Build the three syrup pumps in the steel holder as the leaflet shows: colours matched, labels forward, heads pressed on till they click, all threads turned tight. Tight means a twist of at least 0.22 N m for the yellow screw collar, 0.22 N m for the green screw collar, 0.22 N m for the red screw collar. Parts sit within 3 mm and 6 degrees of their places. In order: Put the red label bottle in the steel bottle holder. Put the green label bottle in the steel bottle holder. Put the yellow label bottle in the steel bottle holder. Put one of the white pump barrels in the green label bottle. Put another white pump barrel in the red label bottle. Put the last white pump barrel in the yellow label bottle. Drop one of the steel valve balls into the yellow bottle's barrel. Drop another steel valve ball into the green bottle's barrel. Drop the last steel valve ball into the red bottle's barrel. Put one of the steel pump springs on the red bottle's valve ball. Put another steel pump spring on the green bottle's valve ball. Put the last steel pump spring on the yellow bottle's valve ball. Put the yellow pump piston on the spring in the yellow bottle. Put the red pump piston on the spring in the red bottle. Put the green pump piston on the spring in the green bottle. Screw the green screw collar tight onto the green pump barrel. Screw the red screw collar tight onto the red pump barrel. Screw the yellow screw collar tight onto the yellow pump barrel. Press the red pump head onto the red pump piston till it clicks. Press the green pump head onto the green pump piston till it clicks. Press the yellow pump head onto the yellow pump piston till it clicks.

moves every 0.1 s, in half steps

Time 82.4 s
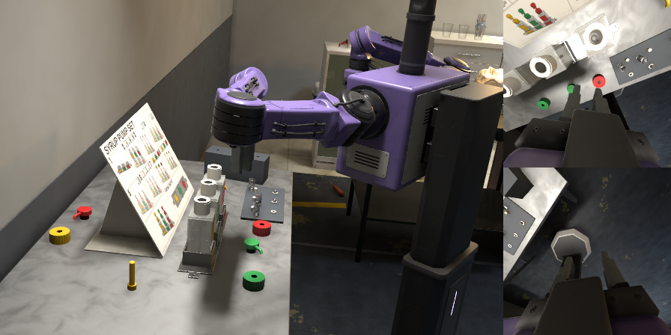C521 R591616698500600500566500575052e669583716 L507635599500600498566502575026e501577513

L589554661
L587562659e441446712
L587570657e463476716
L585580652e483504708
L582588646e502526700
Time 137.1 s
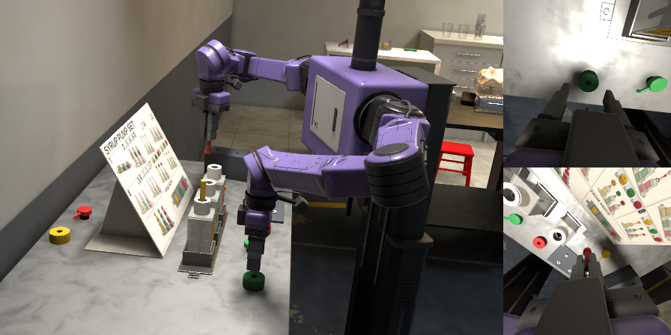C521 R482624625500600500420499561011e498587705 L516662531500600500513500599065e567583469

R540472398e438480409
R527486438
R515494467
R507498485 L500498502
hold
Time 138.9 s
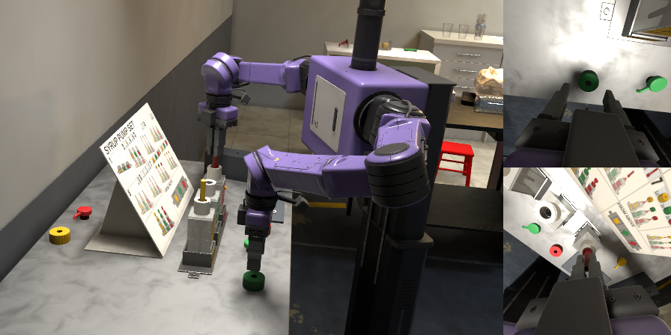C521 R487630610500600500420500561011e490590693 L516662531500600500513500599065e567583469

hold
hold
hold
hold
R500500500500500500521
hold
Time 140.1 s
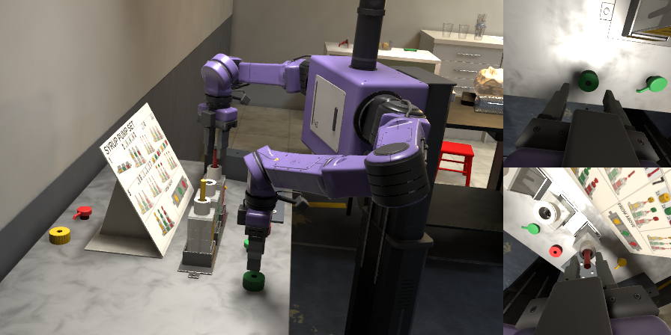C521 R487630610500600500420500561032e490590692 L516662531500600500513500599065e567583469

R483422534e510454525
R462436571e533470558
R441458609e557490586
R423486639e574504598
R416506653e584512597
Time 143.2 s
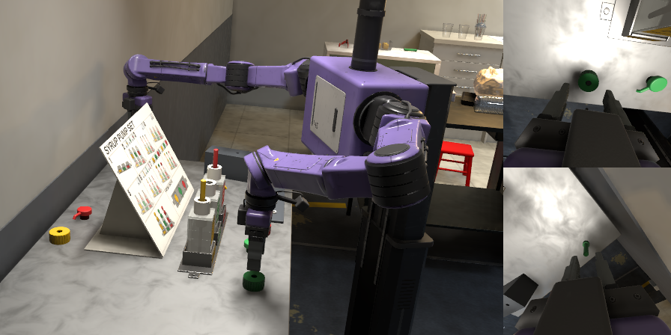C521 R417655718500600500420500561032e499597705 L516662531500600500513500599065e567583469

R504572502
R502568502
R502556500
R500534500500500502500
R502518500
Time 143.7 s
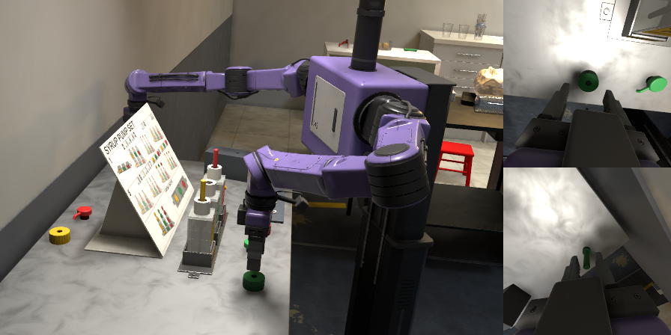C521 R417667718501600500420500561032e499600704 L516662531500600500513500599065e567583469

hold
hold
hold
hold
R500500500500500500468
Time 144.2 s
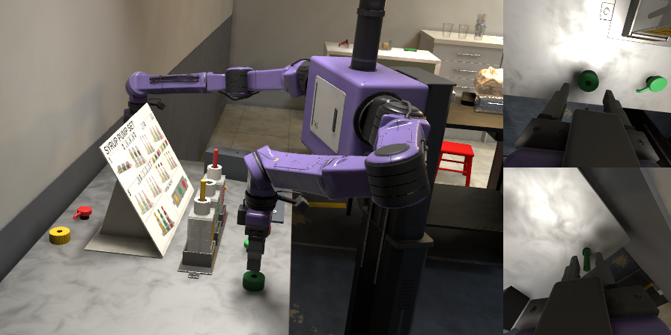C521 R418668718500600500420500561032e500600704 L516662531500600500513500599065e567583469

hold
hold
hold
R500488500e502504502
R502468498
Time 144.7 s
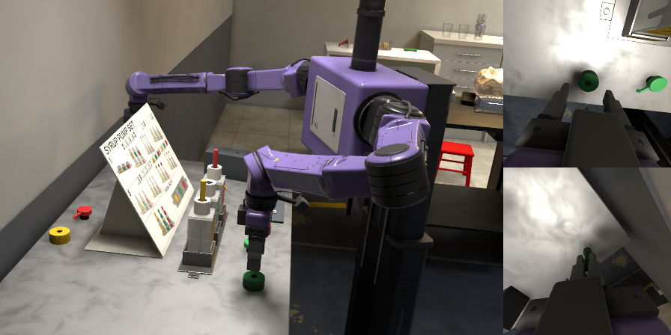C521 R418667718500600500420500561011e500601704 L516662531500600500513500599065e567583469

R513438485
R533410463
R557394437
R579392413
R594398396
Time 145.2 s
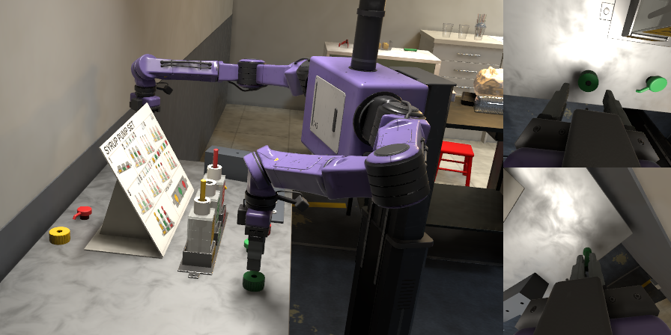C521 R425650709498600501421498561011e508595714 L516662531500600500513500599065e567583469

R599408384
R600416375e551472536
R598422370
R595426366
R593428364
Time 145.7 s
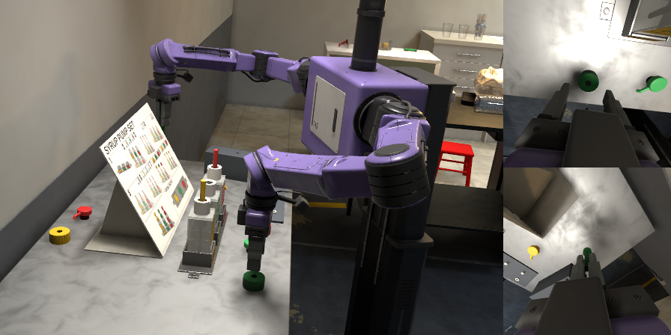C521 R444634685499600501421499561011e518589722 L516662531500600500513500599065e567583469

R591430360
R589434358
R584438355
R580442351e445498464
R578446347e432498453
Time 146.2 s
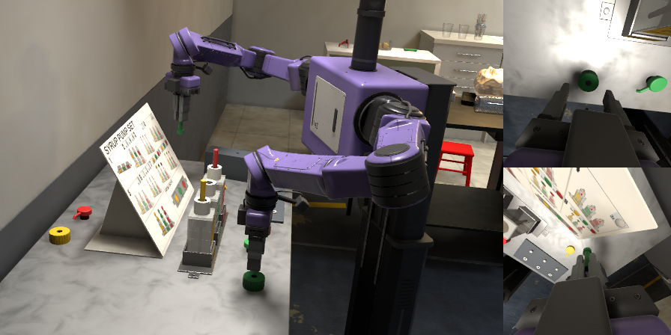C521 R460621657499600500421499561011e514586720 L516662531500600500513500599065e567583469

R576450345e421494438
R573456341e411484423
R569462340e406480409
R565470336e409474393
R563476334e412472379
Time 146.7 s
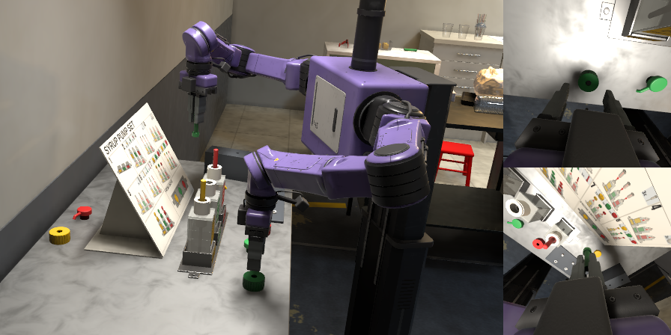C521 R473614626500600501420499561011e498584705 L516662531500600500513500599065e567583469

R558486331e419470370
R554496329e428476357
R548510329e439488348
R543524334e452506349
R536536357e467516366
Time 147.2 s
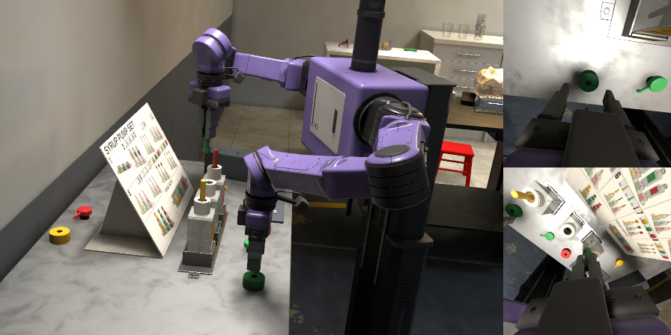C521 R483614594500600501420499561011e484580678 L516662531500600500513500599065e567584469

R525542392e480528401
R516540430
R507528461
R503516482
hold
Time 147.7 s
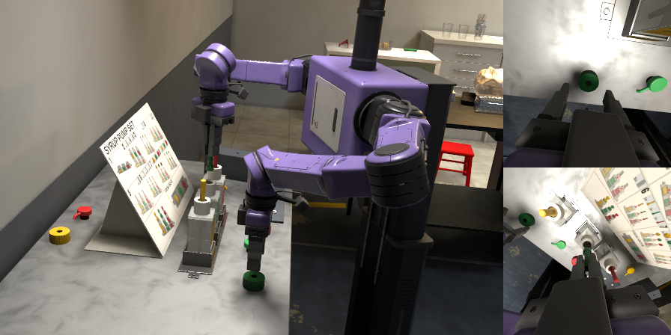C521 R485620583500600500420500561011e482584664 L516662531500600500513500599065e567583469

hold
hold
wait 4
R500518500 L500518502
R500534502 L498538504
R500548502 L498562506
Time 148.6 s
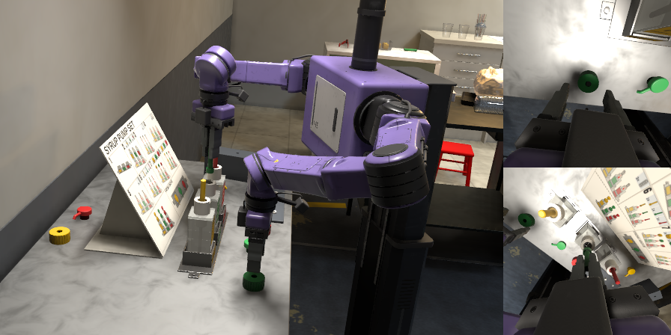C521 R485622582500600500420500561011e482585664 L516664531500600500513500599065e566584469

R498550502e502540504 L498574504
R500548502 L500570504
R500544500 L502558502
R502530500 L502536500
hold
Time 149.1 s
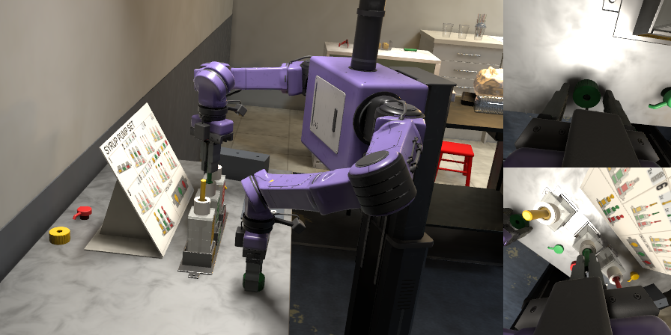C521 R485631583500600500420500561011e482592665 L516676532500600500513500599065e562587470

hold
hold
hold
R500500500500500500521 L500500500500500500460
L500500502500500500460
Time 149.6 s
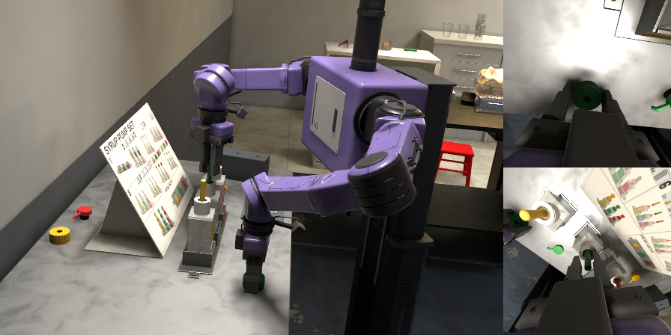C521 R485632583500600500420500561032e482592665 L516677531500600500513500599047e562588470

L500500502500500500460
L500500500500500500490
R500496500 L500500500500500500490
R500480500 L500500500500500500490
R500458502e498474498 L500496500
R499434514e499456510 L498478502500494502500e508498497
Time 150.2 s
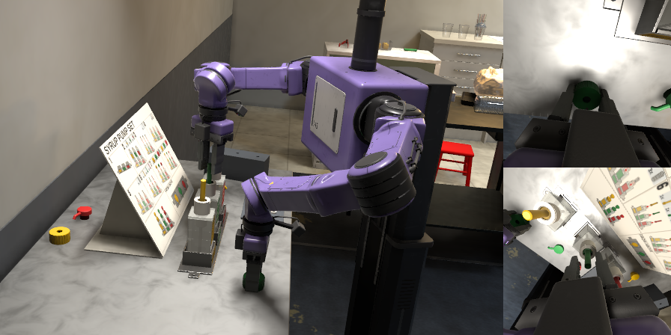C521 R485631583500600500420500561032e482590665 L516677532500600500513500599047e562588470

R497420534e500448526 L495452508500484502500
R494418573 L482414530500462500500
R491422611 L470384553500440500500
R490434643e535460632 L458362574500424498500e432434528
R489444659e550472644 L451354586500416498500e421422539
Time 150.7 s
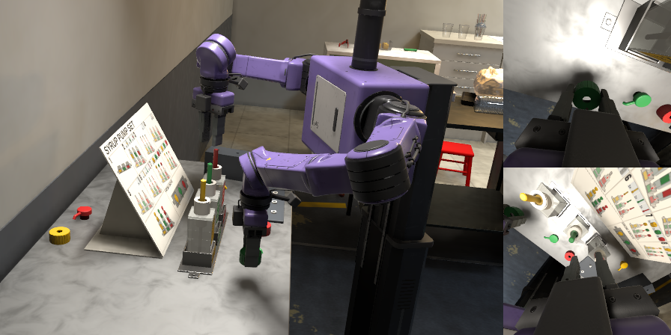C521 R484615596499600499420500561032e484581678 L512662537499600500486500599047e558581472

R491454665502500498500e564486647 L447350591500412498500e418410551
R494462667e580490646 L445352593500410500500e419402563
R498472669e596498645 L444354597500410500500
R500480671e612502639 L442358603502410500500
R502490674e627508630 L437366610502410500500
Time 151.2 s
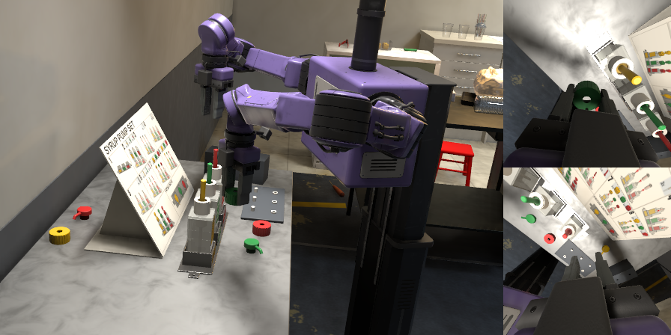C521 R482608628500600499420500561032e499579707 L501633555500600500433500574047e542563484

R506500674e642512621 L433378618502410500500
R510510674 L430406622500414500500e451388638
R516520669 L430440622500420500500e462392652
R520530665 L442482597500434502500e477412636
R523536655 L457512568502450502500e489440605
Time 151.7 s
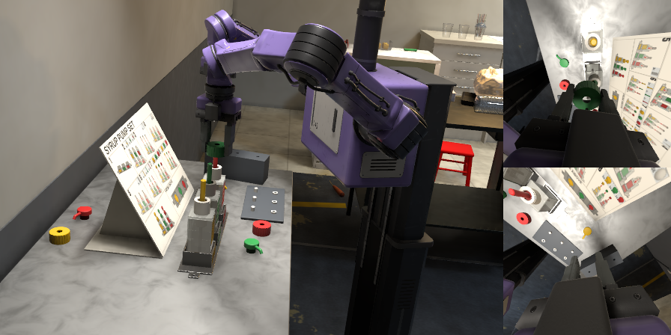C521 R484609661500600499420500561032e529581727 L488616578501600499404501527047e532542509

R522538627 L475524536502468504500e497464566
R519536591 L487522515502482502500e501478538
R512526553
hold
R501506510500500500500
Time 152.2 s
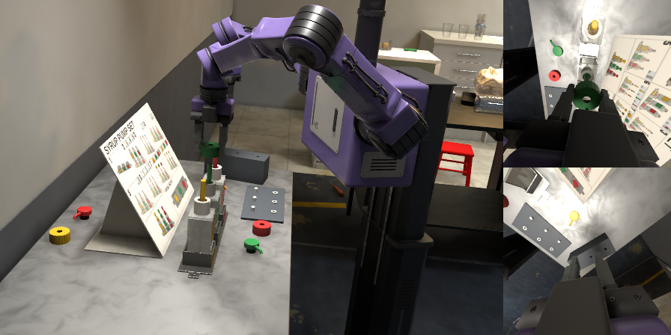C521 R487616679500600500420500560032e549581732 L485619583500600500401500513047e532537518

hold
hold
hold
L502514498e503494510
L502530500e504490520
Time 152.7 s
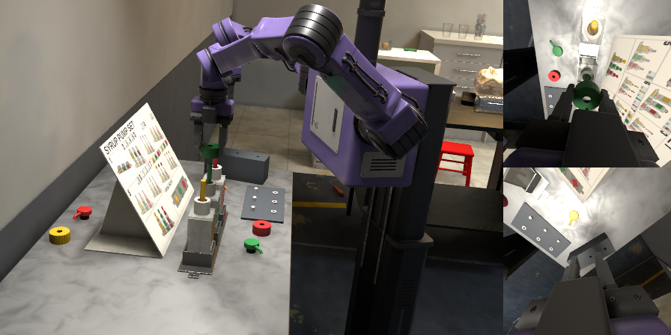C521 R487616679500600500420500560032e550581732 L485620582500600500401500513047e532537519

L502542500e502486528
L502544500e503486532
L500544500e503486534
L500544498e501488536
L500544498e501488538
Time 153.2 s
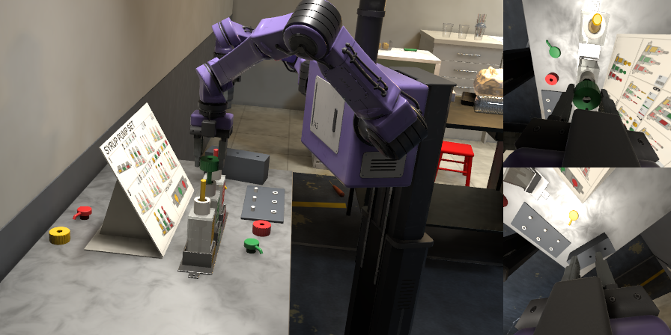C521 R487616679500600500420500561032e550582732 L485629583500600500401500513047e532535525

L500542498e499490536
L500544500
L500544500
L500542500
L500540498
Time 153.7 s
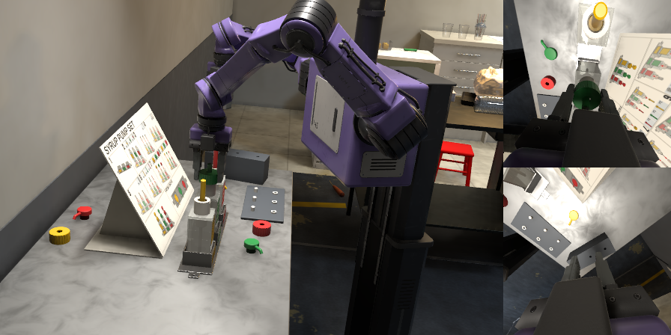C521 R487616679500600500420500561032e550581732 L485638583500600500401500513047e531534530

L502528500
hold
hold
hold
hold
L500502500500522500500
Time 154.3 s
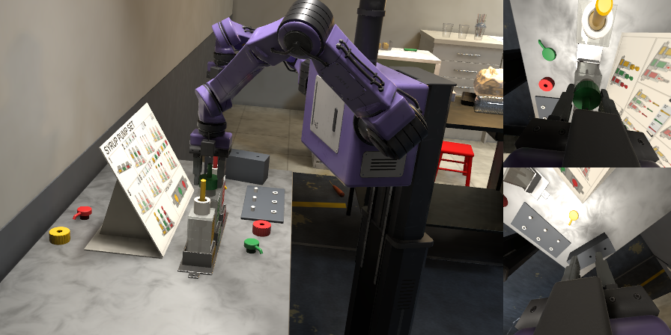C521 R487616679500600500420500561032e550581732 L485640583500600500401500513047e530535531

L500502500500566500500
L500502500500606500500
L500502498500634500500
L500502498500644500500
L500502498500648500500
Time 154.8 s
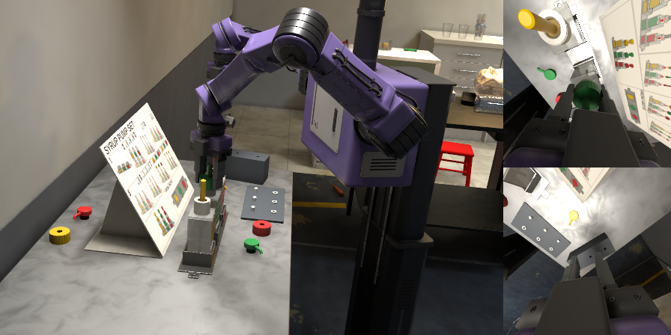C521 R487616679500600500420500561032e550581732 L485640583500600500427500569047e527540525

L500502498500648500500
L500502498500648500500
L500502498500648500500
L500502498500648500500
L500502498500648500500
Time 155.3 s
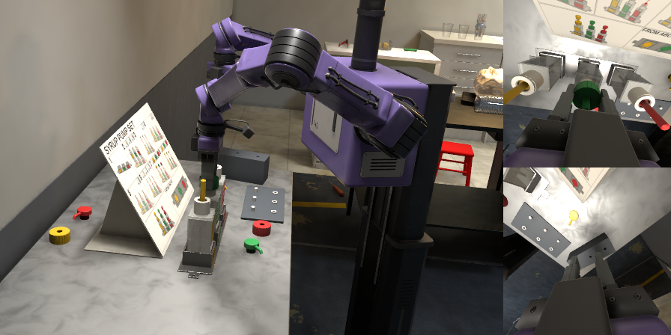C521 R487616680500600500420500561032e550581732 L485640583500600501518499598047e524549517

L500502498498648500500
L500502498498648500500
L500502498498648500500
L500502498500648500500
L500502498500648500500
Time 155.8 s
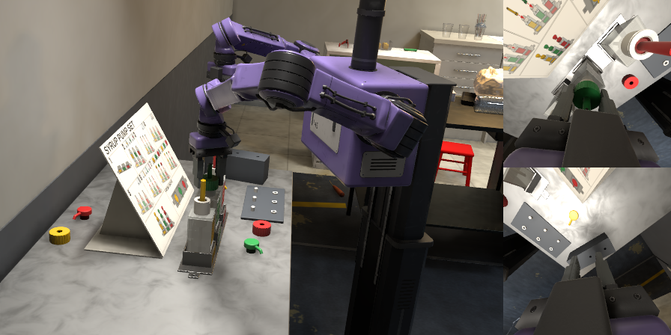C521 R487616680500600500420500561032e550581732 L485641583500600500592500539047e522557512

L500502498500648502500
L500502498500648502500
L500502500500648502500
L500502500498648500500
L500502500498648500500
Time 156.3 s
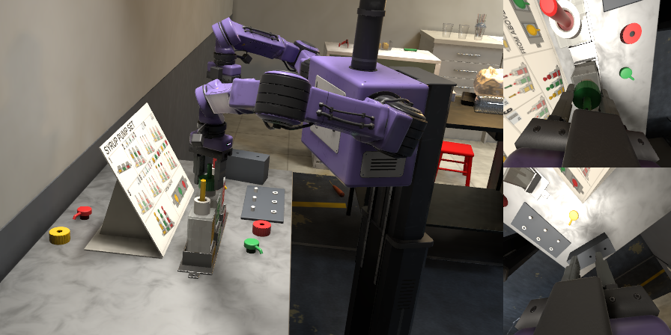C521 R487616679500600500420500560032e550581732 L485641583500600500583500444047e520565509

L500502500500648500500
L500502498500648500500
L500502498500648500500
L500502498500648500500
L500502498500648500500
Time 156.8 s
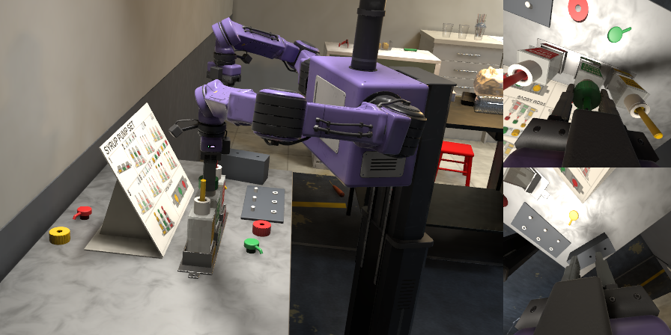C521 R487616679500600500420500560032e550581732 L485641583500600500498500400047e519573507

L500502498500648500500
L500502500500648500500
L500502500500648502500
L500502500500648502500
L500502498500642500500
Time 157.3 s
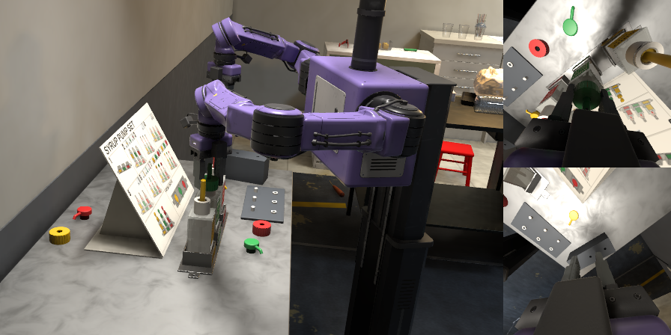C521 R487616679500600500420500561032e550581732 L485641583500600500421500439047e519580506

L500502500500630500500
L500502500500612500500
L500502500500594500500
L500502500500568500500
L500502498500542500500
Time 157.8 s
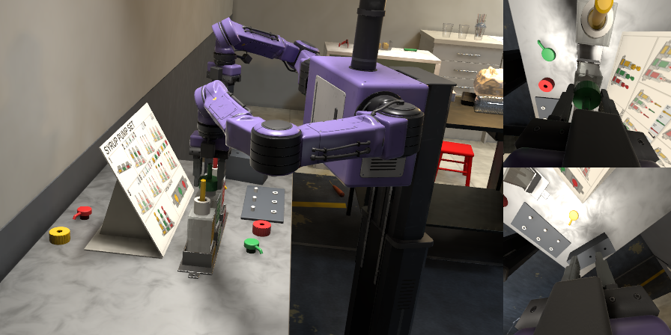C521 R487616679500600500420500560032e550581732 L485641583500600500402500518047e519590506

hold
hold
hold
hold
hold
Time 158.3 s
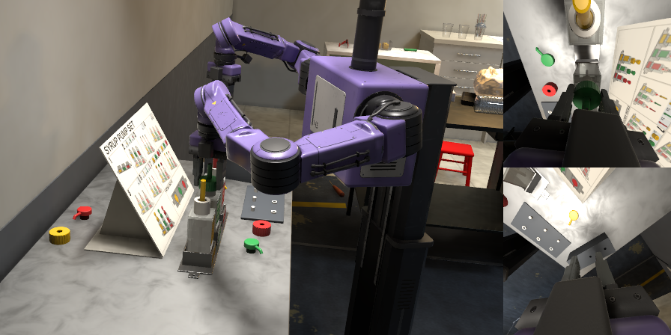C521 R487616680500600500420500561032e550581732 L485641583500600501404500527047e520597506

L500502500498498500512e500512504
Le500512504
hold
hold
L500500500500474500500
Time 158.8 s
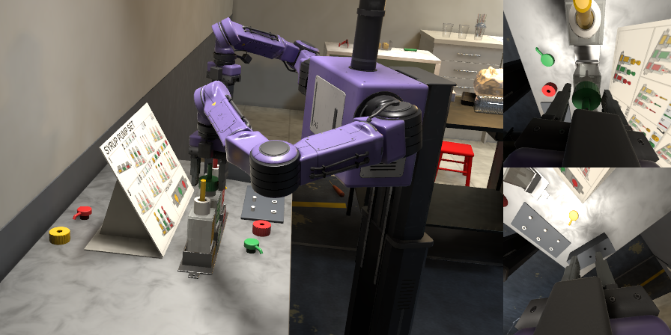C521 R487616679500600500420500560032e550581732 L485642583500600500403500526059e520598507

L500500500500430500500
L500500500500384500500e496460494
L500498500500356500500
L500498500500346500500e497450492
L500498498500342500500
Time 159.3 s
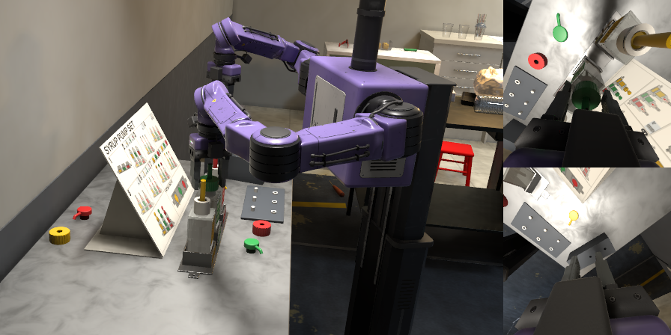C521 R487616679500600500420500560032e550582732 L485642583500600500413500450059e519591506

L500500498500342500500e498450498
L500500498500340500500
L500500500500340502500e500452500
L500500500500340502500
L500498502500340500500e502450502
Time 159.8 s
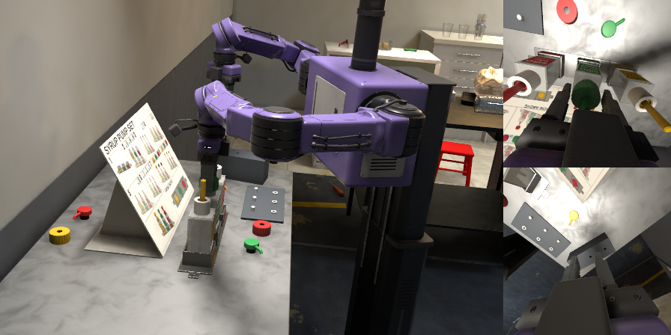C521 R487616679500600500420500561032e550581732 L485642583500600500502500400059e519581506

L500500500502340500500
L500498500502340500500e503446510
R500500500 L500500498500340500500
L500500500500340500500e505442514
L502500500500340500500
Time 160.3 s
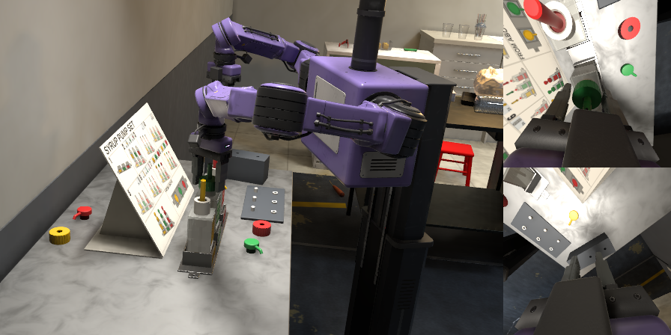C521 R487616679500600500420500560032e550582732 L485642583500600500589500454059e520570508

L500498500500342500500e506446520
L500498500500342500500
L500498500502340500500e510444523
L500500500502340500500
L500500498502340500500e513442531
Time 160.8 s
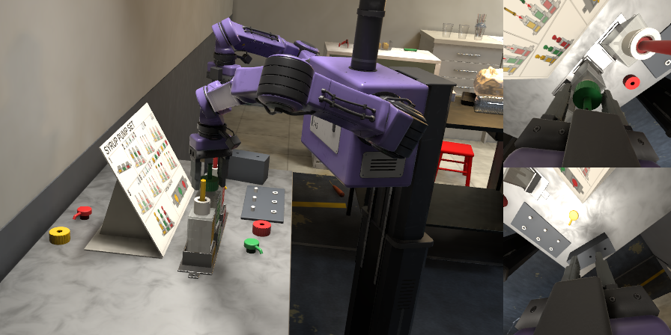C521 R487616679500600500420500560032e550582732 L485642583499600500583500556059e521558512

L500500498500340498500
L500498498500340498500e515440539
L500498500500340500500
L500498500500342500500e520442547
L500500500500342500500
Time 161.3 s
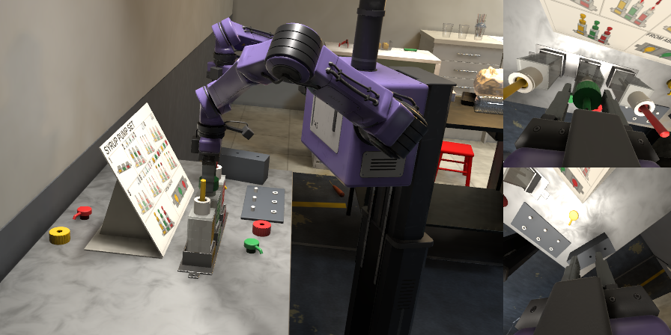C521 R487616679500600500420500561032e550581732 L485642583500600500491500600059e524546520

L500500500500342500500e524446554
L500500500500340500500
L500498498500340500500e529450562
L500498498500340500500
L498498498500366502500e527464556
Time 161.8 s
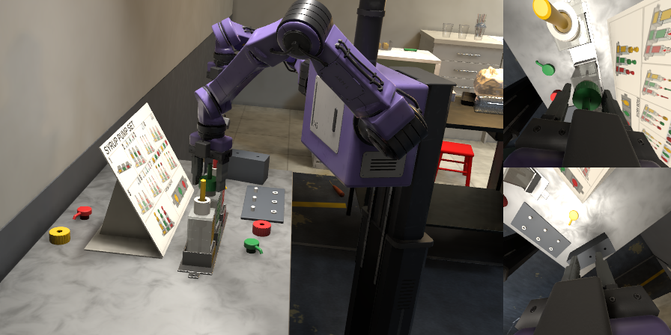C521 R487616679500600500420500560032e550582732 L485642583500600500408500540059e529536532

L500500500500412502500
L500500500
hold
L500500498500496500500
hold
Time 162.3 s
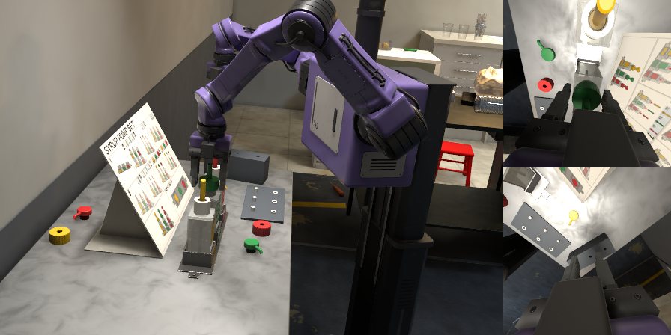C521 R487616679500600500420500560032e550582732 L485642583500600500401500513059e532533537

hold
L500500500500500500460
L500500500500500500460
L500500500500500500460
L500500500500500500490
L500500500500500500490
L500502500500500500490
hold
L500504500
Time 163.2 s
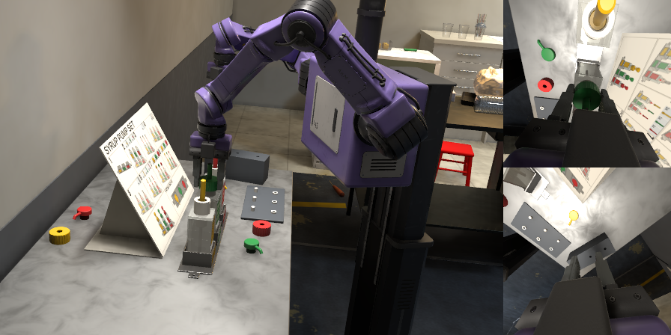C521 R487616679500600500420500561032e550582732 L485641583500600500401500512047e532533537

hold
hold
L500502500500526500500
L500502500500568500500
L500502500500610500500
L500504500500638500500
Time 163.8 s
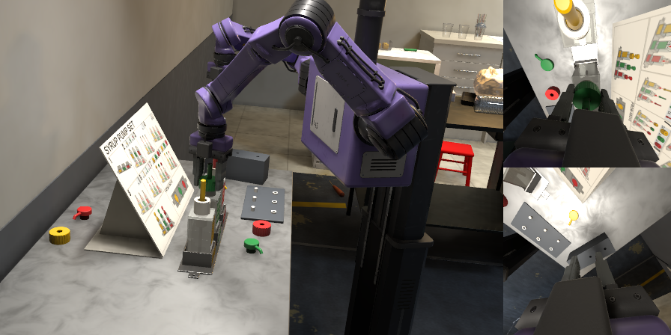C521 R487616680500600500420500560032e550582732 L485642583499600500411500546047e531534534

L500502500500650500500
L500502500500652498500
L500502500500652498500
L500502498500652498500
L502502498500652500500
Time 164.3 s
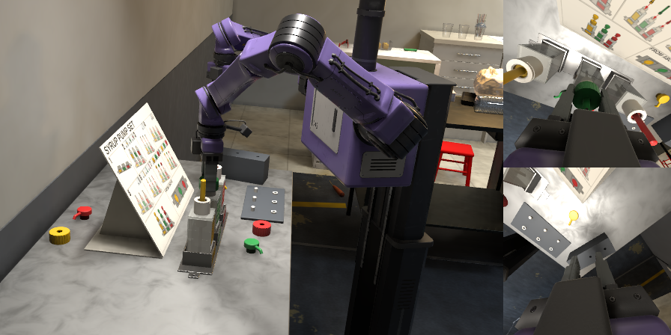C521 R487616680500600500420500561032e550582732 L485642583500600500492500600047e526542524

L502502498500654500500
L502502498498652500500
L500502498498652500500
L500502498498652500500
L500504498498652500500
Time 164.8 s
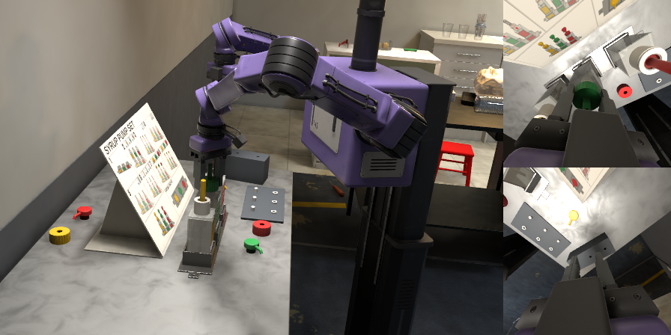C521 R487616680500600500420500561032e550582732 L485642583500600500581500559047e523551516

L500504498498652500500
L500502498498652500500
L500502498500652500500
L500502498500652500500
L500502498500652500500
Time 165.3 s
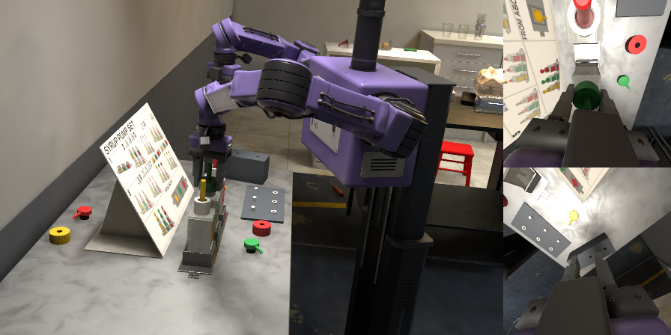C521 R487616680500600500420500560032e550582732 L485642583500600500593500462047e521560511

L500502498500654502500
L500502498500654502500
L500502498500652500500
L500502500500652500500
L500502500500652500500
